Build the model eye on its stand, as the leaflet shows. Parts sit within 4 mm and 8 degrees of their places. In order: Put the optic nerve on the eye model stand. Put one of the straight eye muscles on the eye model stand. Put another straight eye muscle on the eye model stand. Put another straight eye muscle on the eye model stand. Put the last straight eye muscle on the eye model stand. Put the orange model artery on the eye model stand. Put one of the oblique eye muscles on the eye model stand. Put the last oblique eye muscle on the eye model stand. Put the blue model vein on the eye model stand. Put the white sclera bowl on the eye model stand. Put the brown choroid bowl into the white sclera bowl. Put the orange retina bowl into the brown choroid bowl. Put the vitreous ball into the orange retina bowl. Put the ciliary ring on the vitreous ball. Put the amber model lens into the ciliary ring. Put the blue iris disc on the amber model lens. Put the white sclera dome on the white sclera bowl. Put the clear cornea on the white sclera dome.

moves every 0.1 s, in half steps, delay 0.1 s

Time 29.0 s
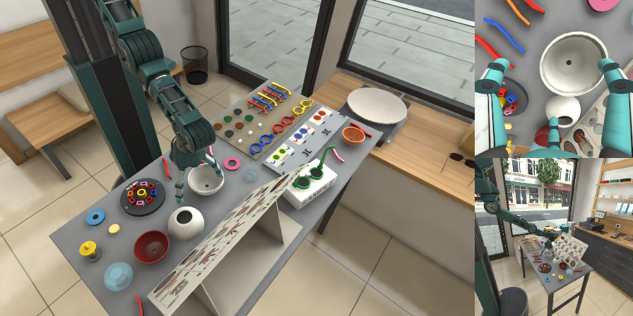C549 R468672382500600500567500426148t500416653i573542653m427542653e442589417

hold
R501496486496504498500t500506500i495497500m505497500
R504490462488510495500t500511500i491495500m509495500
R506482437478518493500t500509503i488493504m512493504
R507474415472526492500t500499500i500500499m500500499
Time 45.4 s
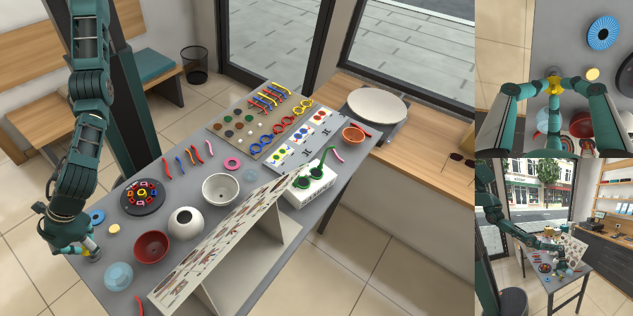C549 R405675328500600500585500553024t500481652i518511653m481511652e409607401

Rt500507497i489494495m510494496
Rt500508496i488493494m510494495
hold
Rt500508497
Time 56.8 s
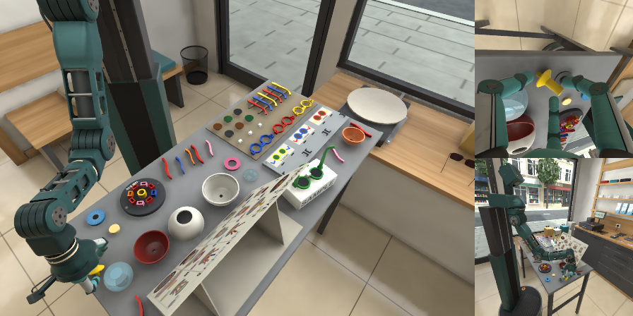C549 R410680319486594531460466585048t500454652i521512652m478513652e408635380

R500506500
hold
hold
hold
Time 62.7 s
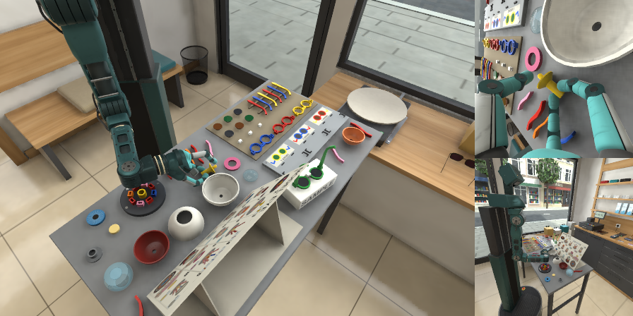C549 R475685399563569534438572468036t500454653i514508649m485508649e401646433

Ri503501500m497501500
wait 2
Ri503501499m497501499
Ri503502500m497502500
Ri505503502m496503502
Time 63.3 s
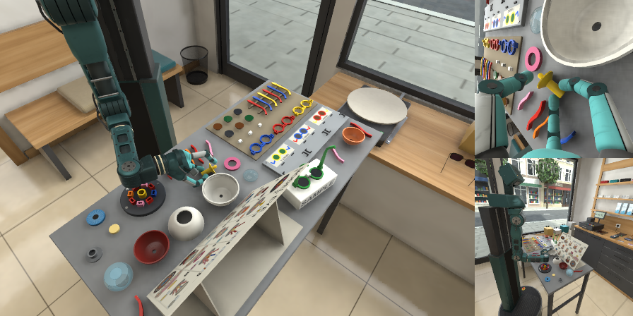C549 R475685399563569534438572468040t500454653i517510649m483510649e401646433

Ri502501502m499501502
Ri500500501
Ri500500501m501500501
Ri500500501m500500501
hold
Ri501500501m499500501
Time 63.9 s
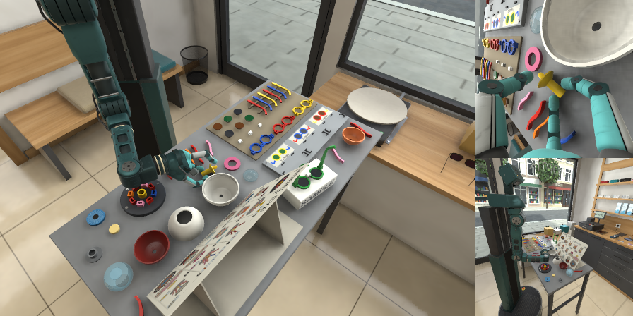C549 R475685399563569534438572468045t500454653i520512652m480512652e401646433

hold
R500494500
R500488500
R500480500
R500474500
R500470500
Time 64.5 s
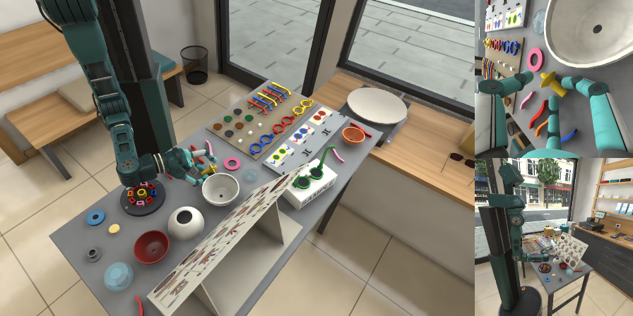C549 R475681399563569534438572468046t500454653i520512652m480512652e401646433

R500468500
R500478500
hold
hold
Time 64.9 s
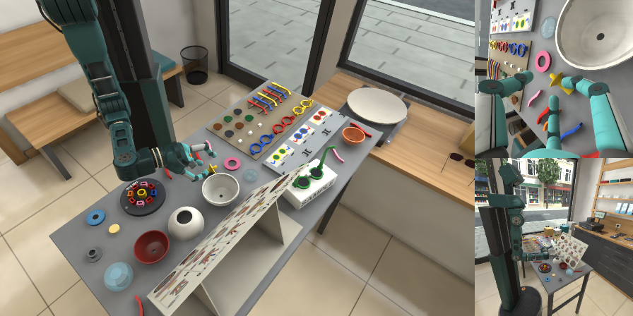C549 R475676399563569534438572468046t500454653i520512652m480512652e401646434

hold
R501494506485492493500t500506500i496498500m504498500
R501486513470482485500t500511500
R504480519458472478500t500512500m504498500
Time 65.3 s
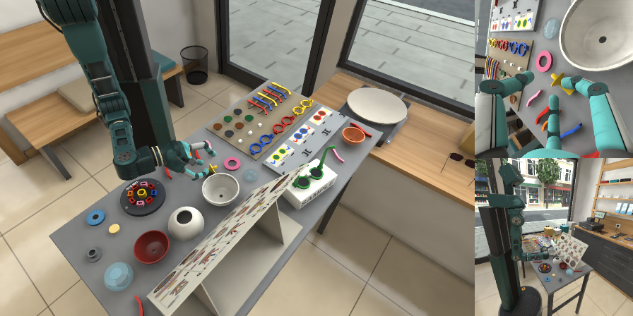C549 R475675400566569530447570453036t500462653i517510652m482510652e400646434

R507476522451466471500t500512500i497498500m503498500
R509474523446464466500t500512500
R514474519443464463500t500513500
R521478517443464461500t500507500m501499500
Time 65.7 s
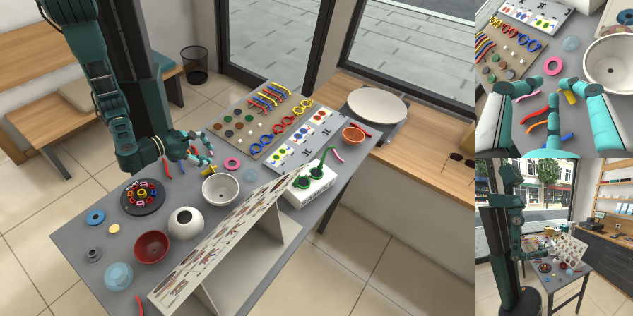C549 R478669405576562521481552417022t500477653i515509652m485509652e399646435

R525480516444464459500t500503499i495497498m505497498
R530482511446464457500t500502500i500500501m499500500
R535486508446464457500t500503499i499499499m501499499
R541492507446464457500t500506498i496498498m504497498
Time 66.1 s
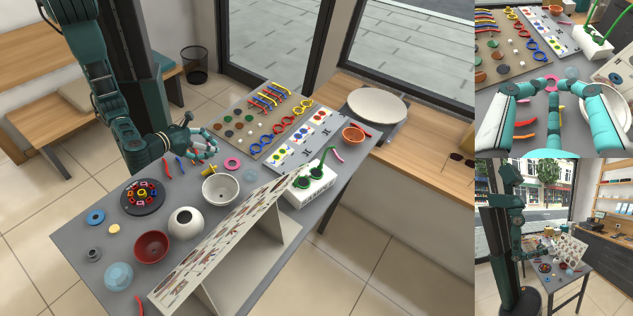C549 R484665407586546520512520403018t500480652i514508652m486508652e400646432

R543496507446462457500t500501500i501501500m499501500
R545498508446460457500t500501499i498499499m502499499
R548500506448460458500t500504499i495497498m505497498
R550502507447458460500t500499501i501501501m499501501
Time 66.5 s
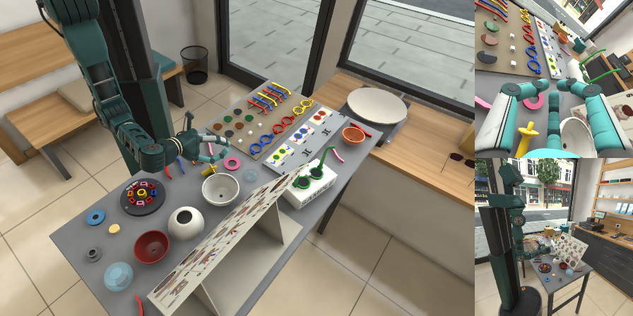C549 R495665409591526534541468415009t500484651i510506650m490506650e405647424

R548504506449454462500t500501500i499499500m501499500
R548506506449452462500t500498501i506503502m494503502
R546506506450450465500t500499501
R539506507450448466500
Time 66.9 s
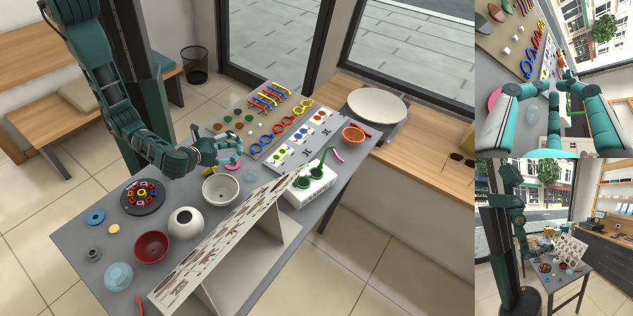C549 R504666411582519554551433446016t500483652i514508652m486508652e416646414

R536504506450448468500
R527504506451446471500
R521504507453444473500
R514506503454442476500
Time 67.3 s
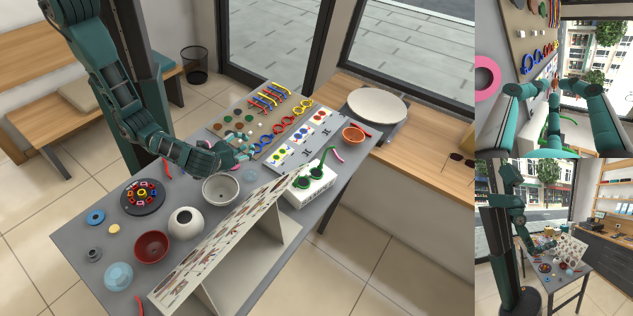C549 R510667413557528577543410501019t500482653i515509652m485509652e429641407

R510508500454442478500
R505508497457438482500
R502508492462434488500
R496510489465430492500
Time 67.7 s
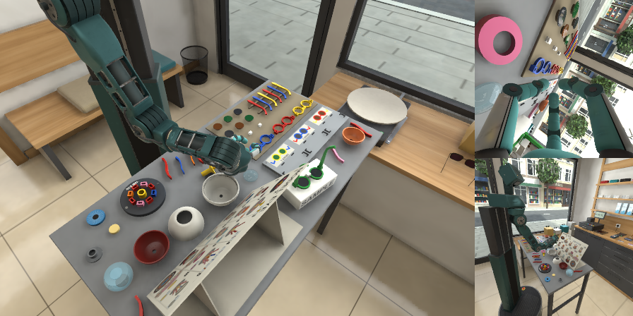C549 R510670412527545585524411540019t500482653i515509652m485509652e442636403

R493510486468428497500
R491506486470428506500
R487506487473428512500
R482506490471430520500
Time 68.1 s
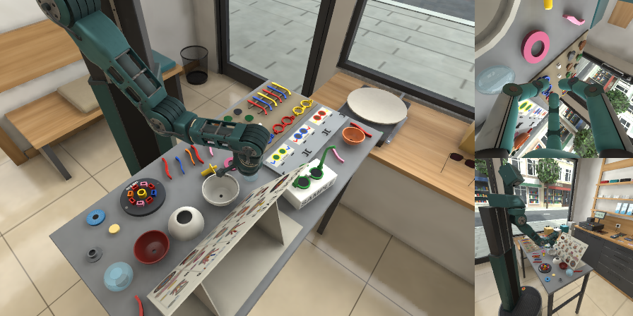C549 R507672409481563575497423564019t500482653i515509652m485509652e457626402

R479506493470432524500
R478506497467436528500
R473508500463438531500
R471508502461438530500
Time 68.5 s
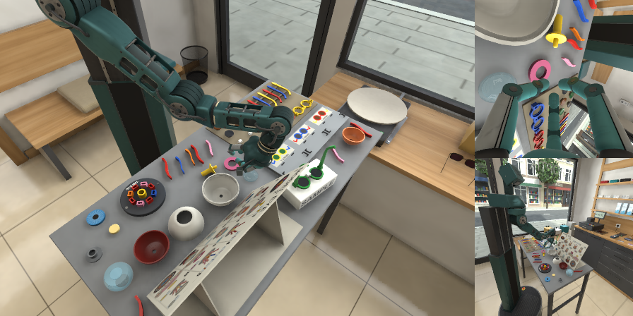C549 R501674407438568539478437575019t500482653i515509652m485509652e468618411

R469508503461438530500
R465510502461438528500
R463512502461440528500
R463514502465444527500
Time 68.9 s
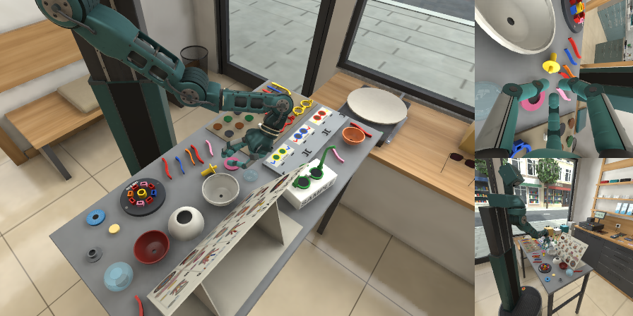C549 R492676406418553480452453574019t500482653i515509652m485509652e468620426

R469518501473452523500
R480526500482468515500
R490530500492484507500
R496522499498496502500
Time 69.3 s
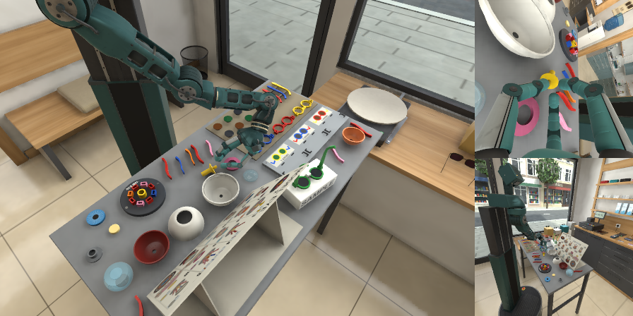C549 R488681405420542458441456568019t500482653i515509652m485509652e464623433

R500508500
hold
hold
R496506499500500500500
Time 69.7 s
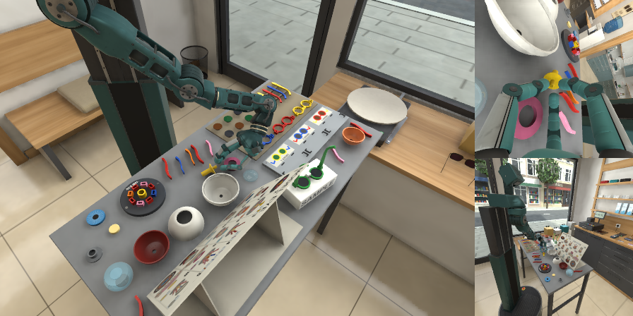C549 R488681405420542458442457569019t500482653i515509652m485509652e464622433

R493510496
R493510494
R493508494
R491508496
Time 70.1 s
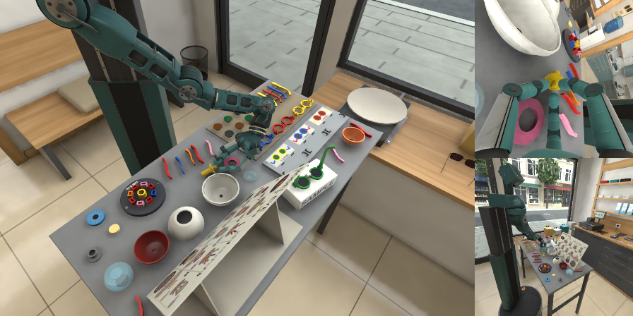C549 R487683404420542458442457568019t500482653i515509652m485509652e463623432

R491506496
R493502496
R495502497
hold
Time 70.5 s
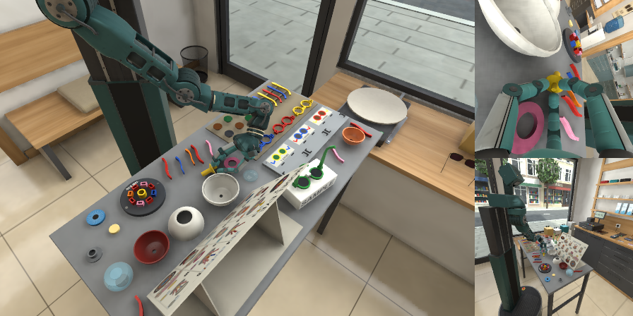C549 R485684403420542458442457569019t500482653i515509652m485509652e461625432

hold
hold
Rt500505500i496498500m504498500
hold
Rt500505500i496498500m504498500
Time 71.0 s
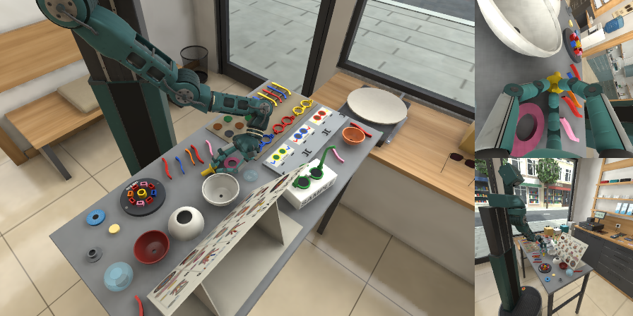C549 R485684403420542458442457569012t500487653i512507652m488507652e461625432

Rt500505500i496498500m504498500
Rt500505500i496498500m504498500
Rt500501500i496498500m502499500
Rt500503498i496498498m504498498
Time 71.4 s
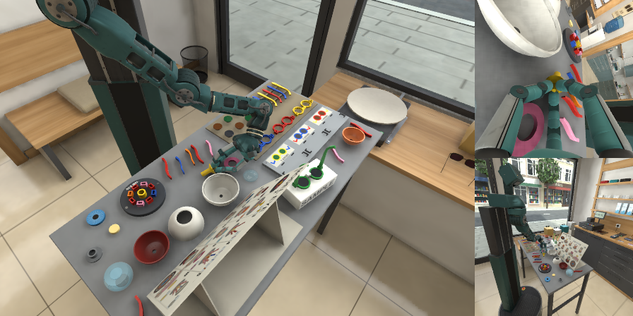C549 R485684403420542458442457569008t500489653i511506653m489506653e461625432

Rt500506496i492496495m508495495
Rt500510495i489494493m512493493
Rt500509495m511494493
hold
Rt500508496
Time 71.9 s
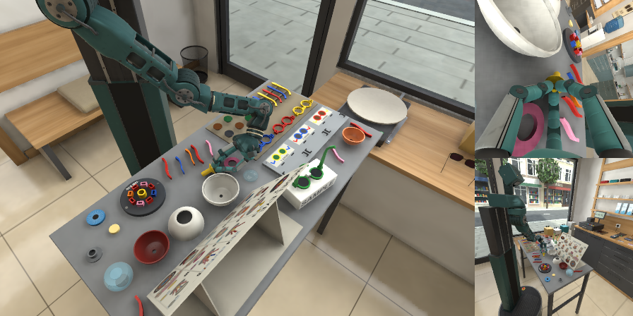C549 R485684403420542458442457569005t500490652i510506652m490506652e461625432

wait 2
R498488500
R498472498
R500452492498506498500
R502438480497514493500
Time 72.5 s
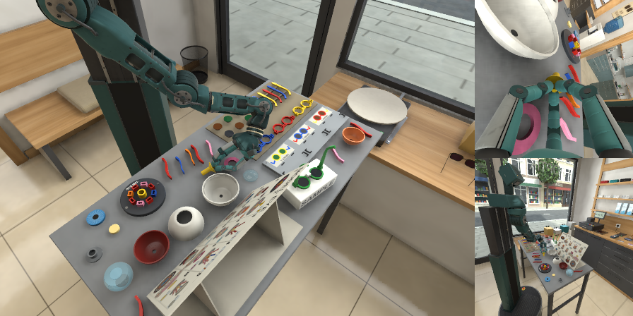C549 R485680403420542458442457569005t500490652i510506652m490506652e458628431

R505430458497526487500
R505434442496534481500
R504452437496530479500
R503472447496522481500
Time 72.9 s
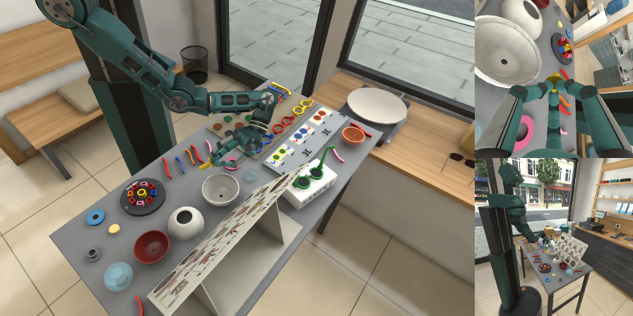C549 R486666393419553475453466581005t500490652i510506652m490506652e458628423

R501488469497512487500
hold
hold
hold
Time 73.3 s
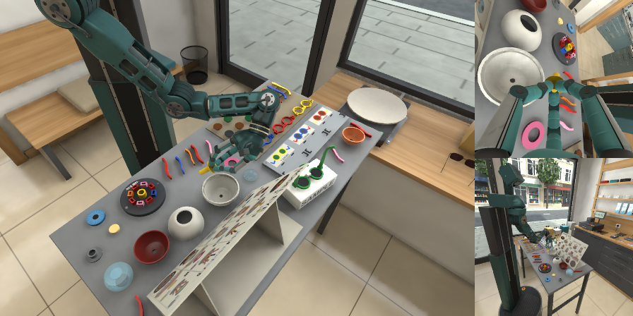C549 R486664389421558479456470584005t500490652i510506652m490506652e458628420

hold
hold
B499500498
B498500490
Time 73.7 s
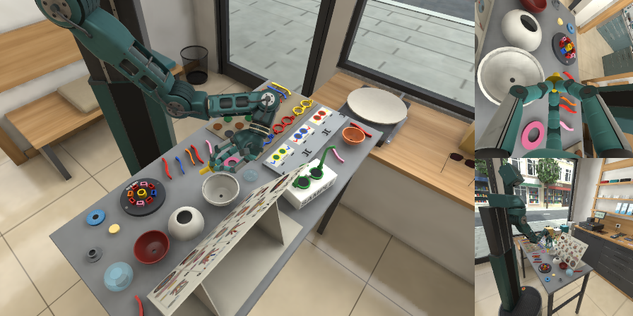C549 R486664389421557479455470584005t500490652i510506652m490506652e458628421

B495500477
B492500463
B490500450
R498498500 B488501439
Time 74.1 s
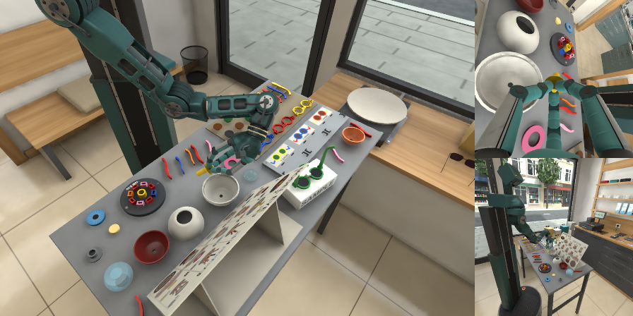C549 R481664385419557486463470588005t500490652i510506652m490506652e456628419

R498500498 B485501431
B484501424
B483502417
B482502413
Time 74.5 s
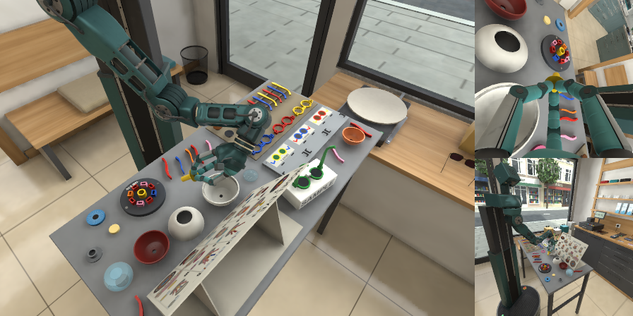C549 R467664377418557502481470593005t500490652i510506652m490506652e450628415

B481502412
B481502413
B482502416
B483502421
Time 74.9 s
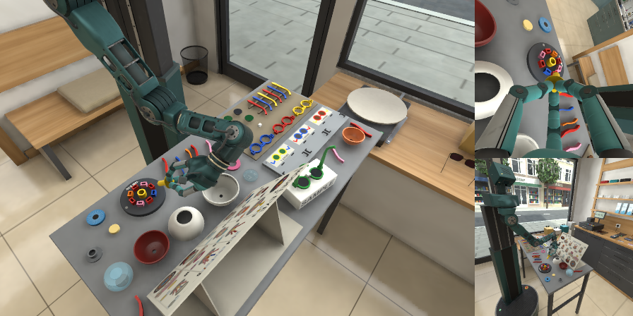C549 R450664371421557521503470595005t500490652i510506652m490506652e442628413

B485502429
B487502438
B489501449
B491501461
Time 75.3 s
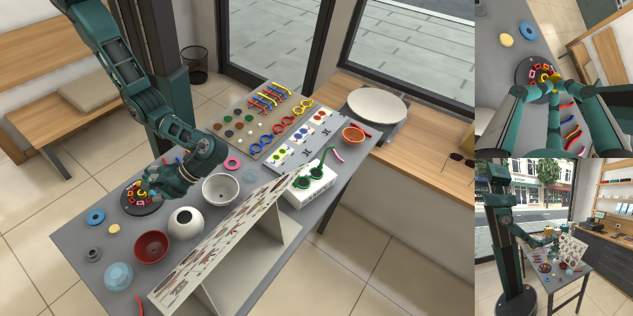C549 R436664369426557535521470593005t500490652i510506652m490506652e435628412

B493501474
B496501487
R503500501 B495501497
B488501502
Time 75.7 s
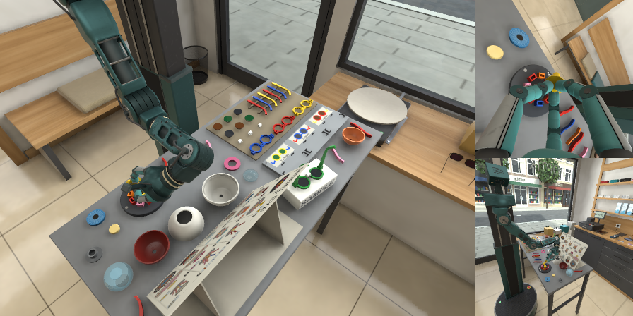C549 R432664370428557539525470592005t500490652i510506652m490506652e434628412

B475501502
B463501500
B452501498
B444501498
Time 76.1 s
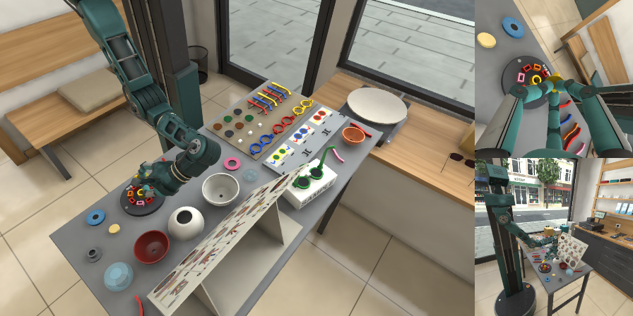C549 R439665379428557539525469592005t500490652i510506652m490506652e443628424

B438501499
B436501499
B435501500
B437501500
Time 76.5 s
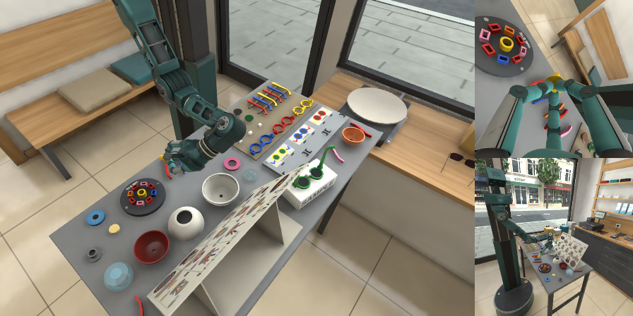C549 R458664403428557539526470592005t500490652i510506652m490506652e459628445

Ri489494493m509494494 B442501501
B449500501
B458500502
B468500501
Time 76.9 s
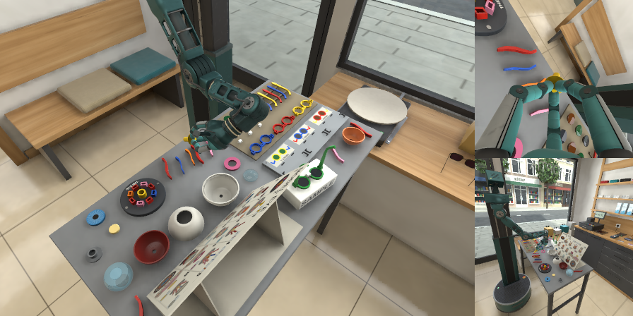C549 R471664419428557539526470592005t500490652i509505652m490506652e473628463

B480500500
hold
hold
hold
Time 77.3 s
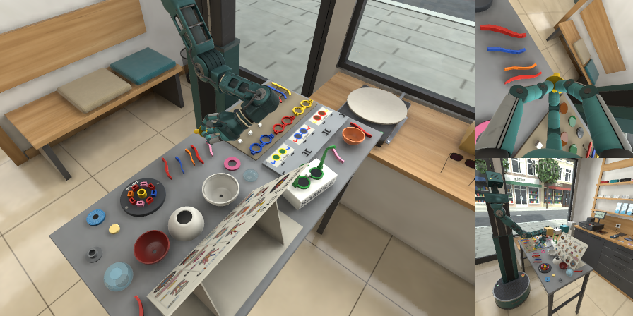C549 R476664425428557539526470592005t500490652i509505652m490506652e477628467

hold
R501498502
hold
hold
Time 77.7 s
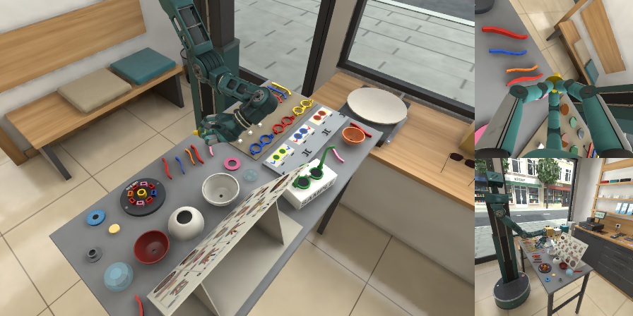C549 R475664424428557539526470592005t500490652i509505652m490506652e476628467

hold
R495500496499502498500
R481498481491510494500
R465496461481518488500
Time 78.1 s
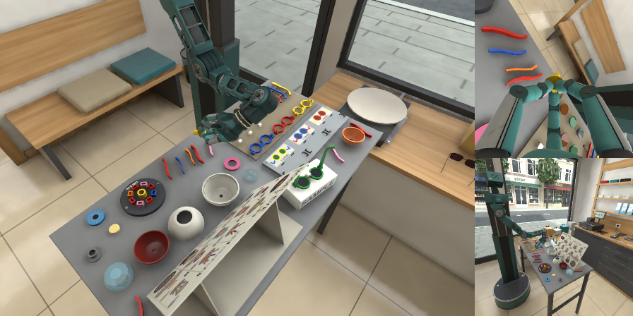C549 R473664423430560540528471592005t500490652i509505652m490506652e475628466

R445494440471528480500m509493495
R429494426464534475500
R418492419457538472500
R414490416456538470500
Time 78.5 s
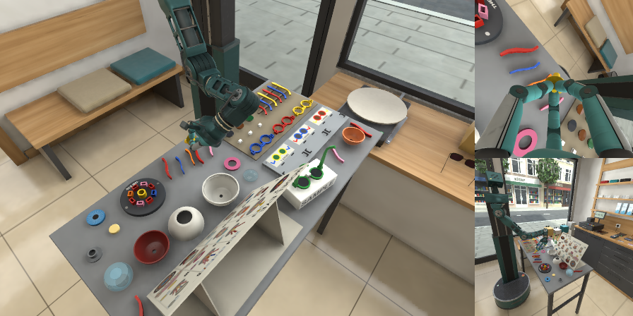C549 R460663408452580536546488588005t500490652i509505652m490506652e465629459

R413490417454538470500
R414490419452538471500
R415492421452538471500
R415492421454536470500
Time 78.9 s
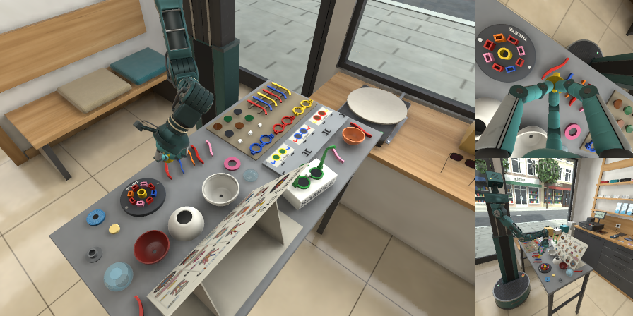C549 R442662389481597515569503572005t500490652i509505652m490506652e452628454

R421496431456534473500m509493494
R433502443460528477500m509493494
R456518461474518483500m509493494
R476530480485510490500m509493495
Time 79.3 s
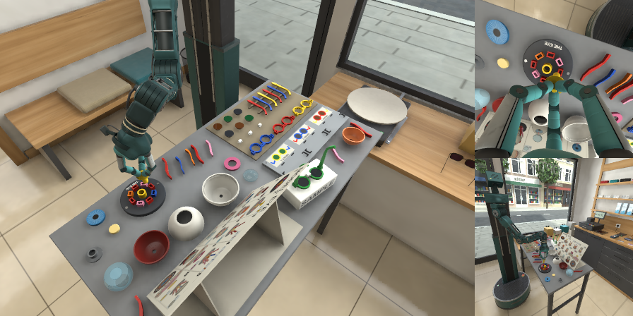C549 R429662377498600491583507556005t500490652i509505652m490506652e442629453

R493522492m509493495
R499508498m509493495
Rm509493494
Rm509493494
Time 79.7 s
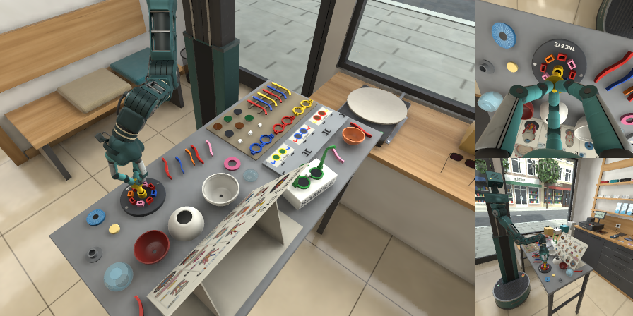C549 R428666375500599487584507553005t500490652i509505652m490506652e441630455

Rm509493494
R501502502501500502500m509493495
R503504501504500502500m509493495
R503506501m509493495
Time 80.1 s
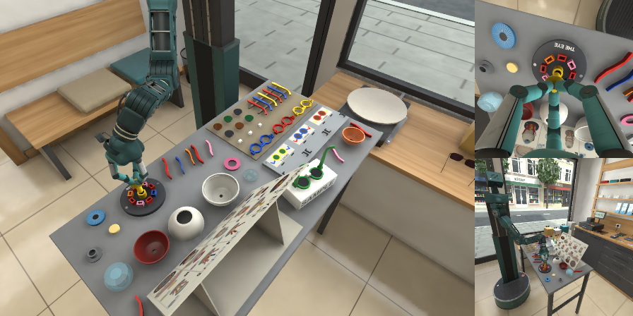C549 R428667375499599488584507553005t500490652i509505652m490506652e442630454

R502506499m509493494
R500510500m509493494
R498510501m509493494
R498510501m509493495
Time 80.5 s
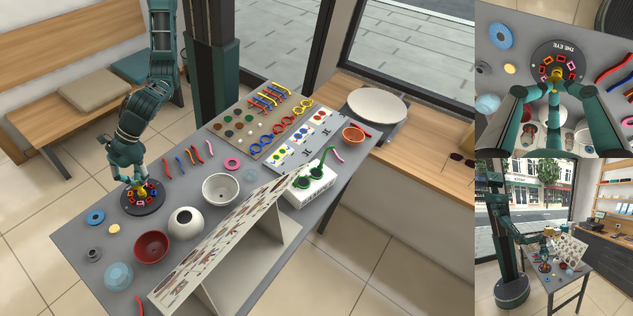C549 R428668375499599489584507554005t500490652i509505652m490506652e442630454

R500510500m509493495
R500512500m509493495
R500512500m509493494
R500512500m509493494
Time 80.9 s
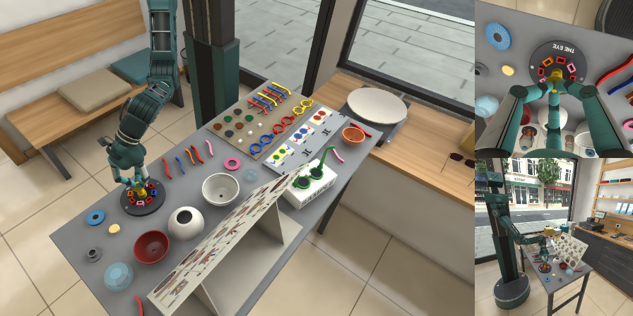C549 R428671375499599489584507554005t500490652i509505652m490506652e442630455

R501510502m509493494
R501508502m509493495
R500506500m509493495
Rm509493495
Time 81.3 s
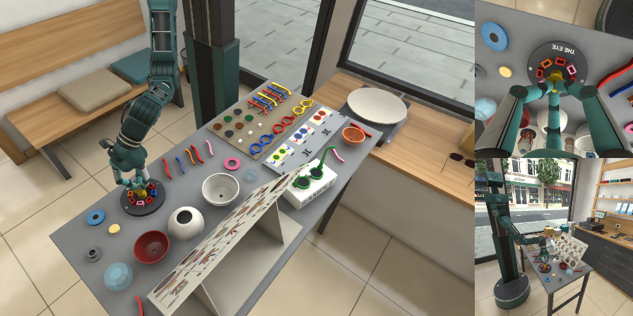C549 R428673375499599489584507554005t500490652i509505652m490506652e442630455

Rm509493494
Rm509493494
Rm509493494
Rt500506497i492496495m507494496
Rt500502499i497499499m502498499
Rt500499500i501500500m499500500
Rt500499500m499501500
Rt500498500i501501500m499501500
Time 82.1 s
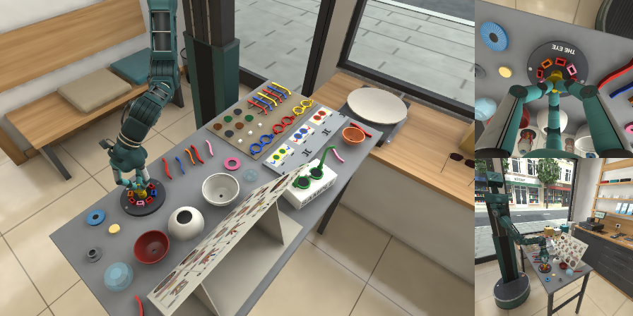C549 R428673375499599489584507554009t500488652i511506652m488507652e442630455

Rt500498500i502501500m498501500
Rt500494500i505503500m496503500
Ri506503500
Ri506503500
Ri502501501
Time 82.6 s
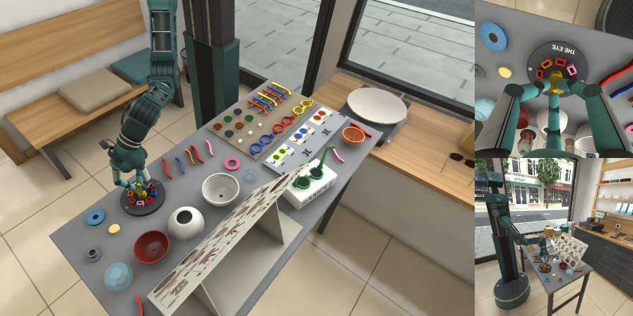C549 R428673375499599489584507554019t500483652i515509652m485509652e442630455

hold
hold
R500498500
hold
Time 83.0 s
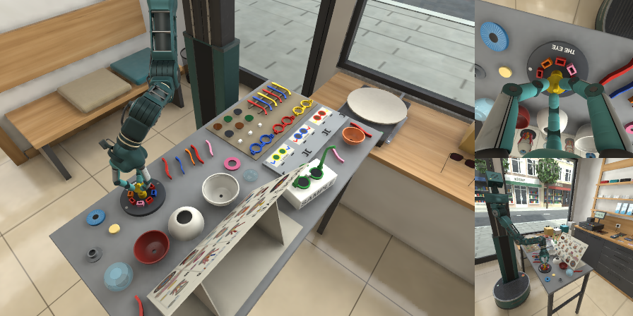C549 R428673375499599489584507554020t500482652i516509652m484509652e442630455

R500496500
hold
hold
hold
